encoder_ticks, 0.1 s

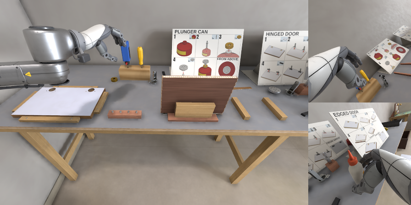R joints 15 71 11 55 -101 43 -140, 652 -766 60, 66 34 -67, 46 -89 1, 69, tips 12 8 134, 25 94 136, 6 94 135, -11 94 131. L joints 71 89 -66 131 18 -33 85, 642 216 265, 61 -28 -74, -68 31 -67, 47, tips 13 -19 134, 25 -83 135, 6 -83 135, -11 -83 131. Torso joints 566. Base. Camera 138 10 453, 75 10 -65, 13 -99 0
2216,2854,2170,2672,896,2540,453,69,12,8,134,25,94,136,6,94,135,-11,94,131,2851,3059,1294,3537,2249,1673,3019,47,13,-19,134,25,-83,135,6,-83,135,-11,-83,131,566,0,0,2048

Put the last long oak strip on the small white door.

2210,2857,2173,2676,898,2540,455,70,12,8,133,25,94,136,7,94,135,-11,94,131,2851,3060,1294,3537,2249,1673,3019,48,14,-19,134,25,-82,135,6,-83,135,-11,-83,131,566,0,0,2048
